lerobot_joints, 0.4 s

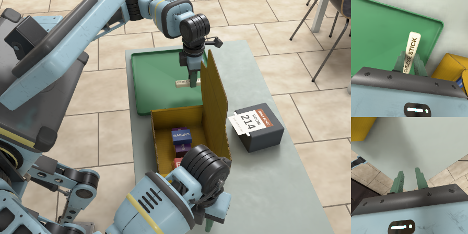R joints 138 43 -84 86 98 -104 -28, 583 -265 130, 1 0 -100, 96 -29 1, 30. L joints 132 53 -84 102 96 -99 63, 535 286 69, 0 -1 -100, 24 -97 1, 23. Torso joints 246. Base. Camera 565 -680 916, -6 68 -73, 100 9 0
{"right_j1.pos": 138.3, "right_j2.pos": 42.5, "right_j3.pos": -84.1, "right_j4.pos": 86.1, "right_j5.pos": 97.7, "right_j6.pos": -103.7, "right_j7.pos": -28.2, "right_grip.pos": 28, "left_j1.pos": 132.1, "left_j2.pos": 52.7, "left_j3.pos": -84.4, "left_j4.pos": 101.6, "left_j5.pos": 95.6, "left_j6.pos": -98.9, "left_j7.pos": 63.2, "left_grip.pos": 21, "t1.pos": 245.7, "forward.pos": 0.0, "left.pos": 0.0, "turn_left.pos": 0.0}

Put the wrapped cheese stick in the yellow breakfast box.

{"right_j1.pos": 138.3, "right_j2.pos": 42.6, "right_j3.pos": -85.1, "right_j4.pos": 86.1, "right_j5.pos": 97.9, "right_j6.pos": -102.9, "right_j7.pos": -28.4, "right_grip.pos": 28, "left_j1.pos": 135.8, "left_j2.pos": 48.1, "left_j3.pos": -80.4, "left_j4.pos": 109.1, "left_j5.pos": 101.9, "left_j6.pos": -103.4, "left_j7.pos": 76.5, "left_grip.pos": 18, "t1.pos": 250.1, "forward.pos": -0.1, "left.pos": -0.1, "turn_left.pos": 0.0}
